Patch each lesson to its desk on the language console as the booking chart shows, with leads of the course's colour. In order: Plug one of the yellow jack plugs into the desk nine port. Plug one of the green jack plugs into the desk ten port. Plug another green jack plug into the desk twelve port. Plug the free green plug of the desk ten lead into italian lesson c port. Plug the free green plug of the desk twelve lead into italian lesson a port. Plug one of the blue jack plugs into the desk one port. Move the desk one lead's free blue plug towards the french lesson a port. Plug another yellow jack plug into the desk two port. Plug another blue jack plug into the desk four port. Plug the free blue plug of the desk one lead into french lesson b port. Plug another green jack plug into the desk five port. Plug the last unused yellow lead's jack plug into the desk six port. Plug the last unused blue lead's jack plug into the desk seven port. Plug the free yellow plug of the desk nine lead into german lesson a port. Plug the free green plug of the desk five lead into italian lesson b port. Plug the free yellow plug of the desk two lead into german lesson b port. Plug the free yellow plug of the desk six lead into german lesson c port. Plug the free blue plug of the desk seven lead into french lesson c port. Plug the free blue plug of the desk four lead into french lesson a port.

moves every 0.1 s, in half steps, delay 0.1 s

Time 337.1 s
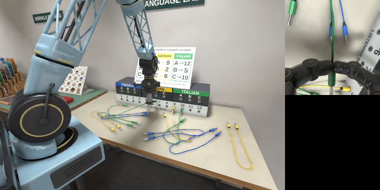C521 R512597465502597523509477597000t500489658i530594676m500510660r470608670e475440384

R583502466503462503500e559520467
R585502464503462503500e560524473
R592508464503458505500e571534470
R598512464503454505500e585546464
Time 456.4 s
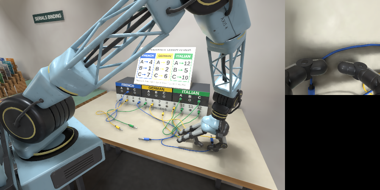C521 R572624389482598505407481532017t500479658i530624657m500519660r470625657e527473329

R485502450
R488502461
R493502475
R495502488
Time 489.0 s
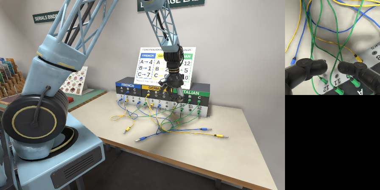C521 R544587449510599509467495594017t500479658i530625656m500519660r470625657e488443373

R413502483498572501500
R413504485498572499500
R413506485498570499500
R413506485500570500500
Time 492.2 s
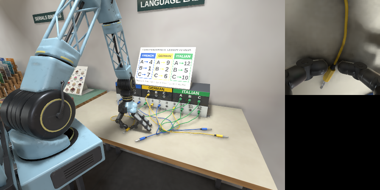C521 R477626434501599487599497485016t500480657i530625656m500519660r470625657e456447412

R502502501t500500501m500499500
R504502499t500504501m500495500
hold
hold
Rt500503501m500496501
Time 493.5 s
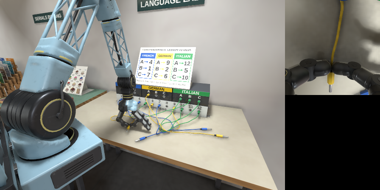C521 R478621435502599488599497487000t500485656i530617663m500509657r470617663e455445408

R514412523506448495500t500504499i500492505m500496499r500492505
R518412524506436493500t500503499i500494504m500497499r500495503
R522420525506432493500i500499501r500499500
R526430526506432495500i500503498r500503498
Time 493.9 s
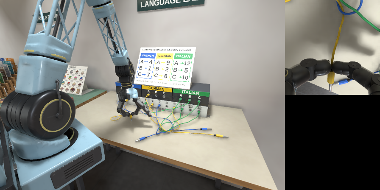C521 R480604439509599493597493522000t500486658i530608670m500509659r470607670e449435393

R526438524507432496500t500503499i500505497m500496498r500505497
R526450524509434496500t500503499i500504497m500495498
R525460522509438498500
R525468522508442500500t500504498m500494497
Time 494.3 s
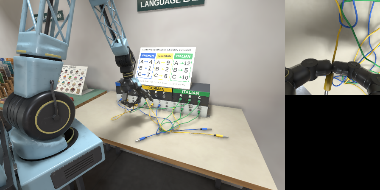C521 R486590445513599505574487566000t500487657i530612667m500508659r470612667e448429379

R525474522508444502500t500502499m500497499r500501499
R524478519508446502500i500502499r500502498
R524484519508448502500i500502498r500503498
R524488519508450502500t500503499i500502498r500503498
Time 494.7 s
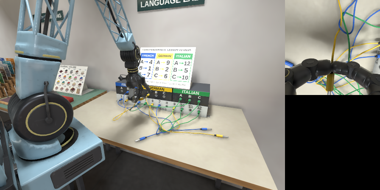C521 R491584450508599515540483590000t500488657i530613666m500507659r470613666e452428372

R523492521507450504500i500502498e551510483
R524494524507448504500e563514485
R527498522507446504500m500496498
R530504525507442506500
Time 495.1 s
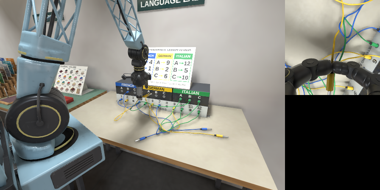C521 R496582454499598521504479598000t500488658i530616664m500508659r470616664e462430368

R533510530506434508500
R536518535505430510500
R537524538505430510500e605560518
R535530539504430509500e591564537
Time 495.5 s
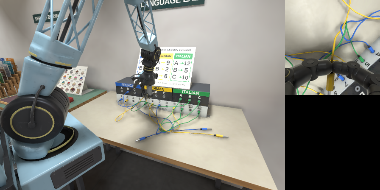C521 R502584461484596522460474588000t500488658i530616664m500508659r470616664e483438367

R533538545502430509500e577568559
R534544549502432509500e564572575
R531544551500442508500e556572572
R527536545500456506500
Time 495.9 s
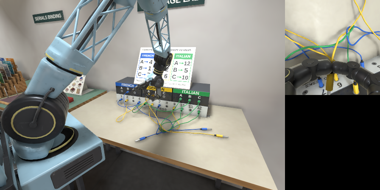C521 R509592470468594511424468556000t500488658i530616664m500508659r470616664e500452379

R522526540499474502500
R516518530500490500500
R506508516
R501502504
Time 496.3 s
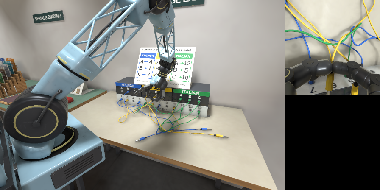C521 R514598478463593503414465538000t500488658i530616664m500508659r470616664e508464388

Ri500498501r500498501
R500498500i500497502
Rr500497502
Ri500498502
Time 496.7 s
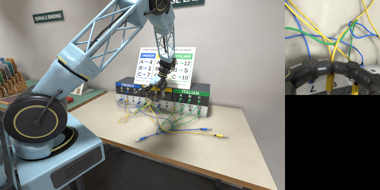C521 R514598479464593503414465538000t500488658i530614665m500508659r470614665e508464389

R501498498
Ri500498501r500499501
hold
hold
R497510503499498502500
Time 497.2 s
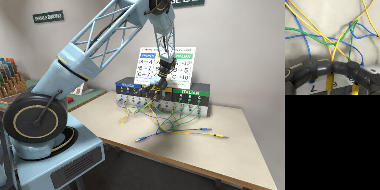C521 R514598479464593503414465538000t500488658i530611667m500508659r470612667e508464389

R492518506497498503500
R491516508
R496508507498500501500
R499504504
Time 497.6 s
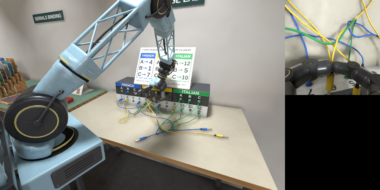C521 R513600480462593502414464538000t500488658i530611667m500508659r470612667e509467391

hold
hold
hold
hold
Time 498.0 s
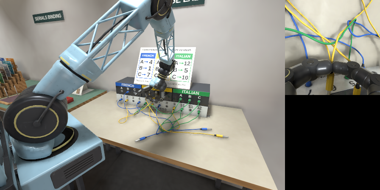C521 R513601480462592501415464538000t500488658i530611667m500508659r470612667e510468392

R501498504
R500496506501498498500
R503496511
R505498512
R504500507502502501500
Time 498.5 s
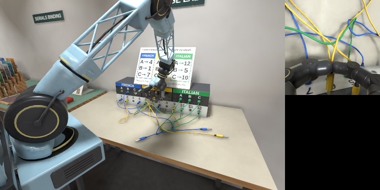C521 R513600482463593501414465537000t500488658i530611667m500508659r470612667e509468392

R501498502504502499500
R503490497510500495500
R508484494517502492500
R508484494519502493500
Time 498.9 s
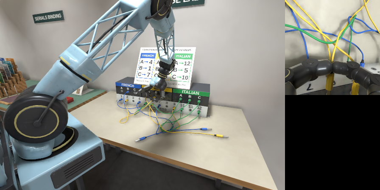C521 R514600483464593504414465536000t500488658i530611667m500508659r470612667e509467391

R507486496521502493500
R504492499523502492500t500503498i500499501m500495497r500498501
R504494501521502492500t500504498i500497502m500494497
R506496508514502496500r500497502
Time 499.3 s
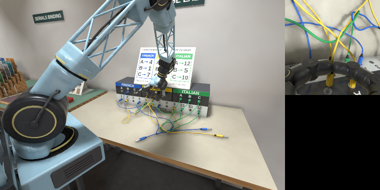C521 R515597482470593519412465533000t500488658i530611667m500508659r470612667e508461382

R507498512t500505497i500496503m500493496r500497502
R505500512t500506497i500497502m500492496r500496502
Rt500506496i500497502m500491495
Rt500507496r500498501
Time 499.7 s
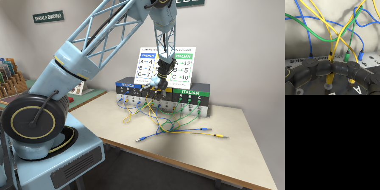C521 R516597484472593525412465531000t500488658i530608670m500507659r470608670e509461380

Ri500499500m500489494
R501498504t500508495r500501500
R504498516i500501500m500488493
R509500527499500498500t500509494m500487492
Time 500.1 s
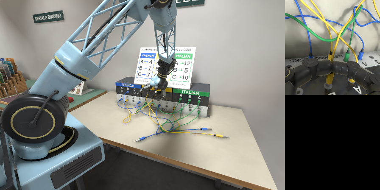C521 R516597484472593525412465531000t500488658i530606670m500507660r470607670e509461380

R514500537r500499500
R516498540t500510494i500498501m500486491r500498501
R511498526m500485491
hold
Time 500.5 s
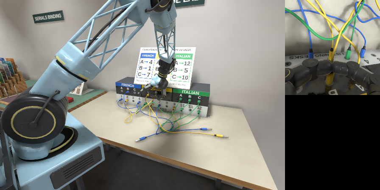C521 R518597487472593523412466532000t500488658i530606671m500507659r470606671e509463384

R509496526t500511493i500498501m500484490r500498501
hold
R508496523t500512492i500497502m500483489r500497502
R504496509t500513492i500497502m500482488r500497502
R497496497
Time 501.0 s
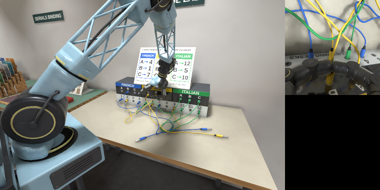C521 R518597487472593524412466532000t500488658i530604672m500507660r470604672e509463383

R495496494t500514491i500497502m500480487r500496502
Ri500497501m500480486
R497498497t500515490m500479485r500497501
Ri500498501m500478485r500497501
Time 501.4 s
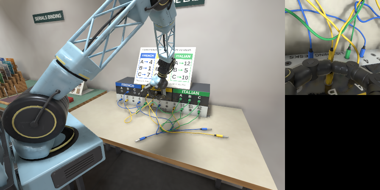C521 R517597487473593524411466532000t500488659i530599674m500506660r470600674e509462382

Ri500498501
R499500498t500510492i500505497m500486489r500506497
R499500498t500499497i500516490m500501496r500516491
R497498495t500492500i500521486m500511499r500522487
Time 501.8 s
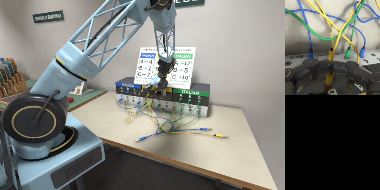C521 R517597487473593524411466532000t500488659i530600674m500506660r470600674e509462382

R497494489t500490500m500513500r500519487
R499478473500504500500t500491500i500512491m500512502r500514489
R508460459501510498500t500496500m500506502r500506495
R521440442497526495500i500505497m500501501
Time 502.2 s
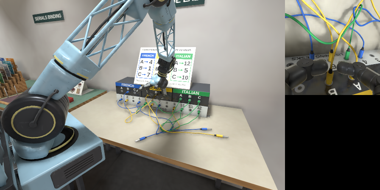C521 R517594483474593525412466533016t500479658i530620660m500518660r470620661e508460380

R536428431495540494500i500503497r500504496
R550430427495548494500r500502498
R563440426494552492500i500501499
R570450431491552493500
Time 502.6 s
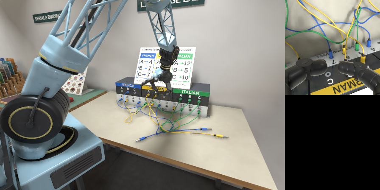C521 R527580468486595529425471559016t500479658i530624657m500519660r470624657e495445369

R576458432490554493500
R582470432489554495500
R584480433489554495500
R587490436489554495500
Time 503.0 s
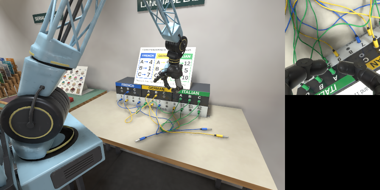C521 R543572454501597525453478586016t500479658i530625657m500518660r470625657e483438365

R589500436489554495500
R591510437488552497500
R592520435488552499500
R591532437488550499500
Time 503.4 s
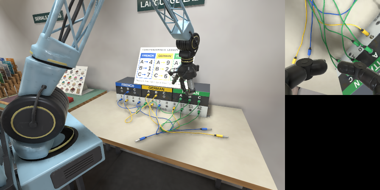C521 R563572440510598515490486598016t500479658i530625657m500518660r470625657e482438367

R590542441488548499500
R587552444490544499500
R584562445491540502500
R579574448492532500500
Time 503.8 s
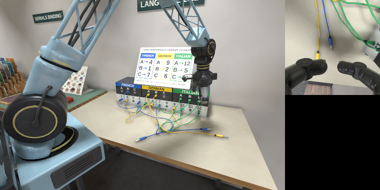C521 R581582426513599504525493597016t500479658i530625657m500518660r470625657e491444373

R574582453494522498500
R559582463496510499500
R544576471
R528562483
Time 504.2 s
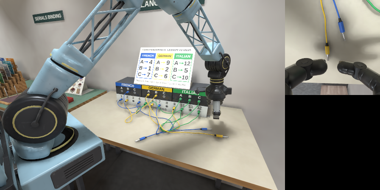C521 R596598417512599499539497592016t500479658i530625657m500518660r470625657e505456377

R517546492
R506526495
hold
R500500500
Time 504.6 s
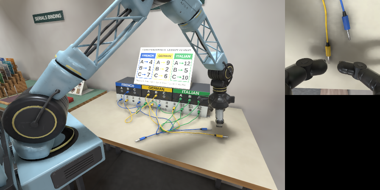C521 R599606415512599499538497592016t500479658i530625657m500518660r470625657e511462378

hold
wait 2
R498500501
hold
hold
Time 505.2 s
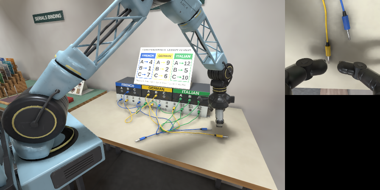C521 R599606415513599499538496592016t500479658i530625657m500518660r470625657e511462378

hold
R499520498500502500500
R495540496500504500500
R491554495500508500500
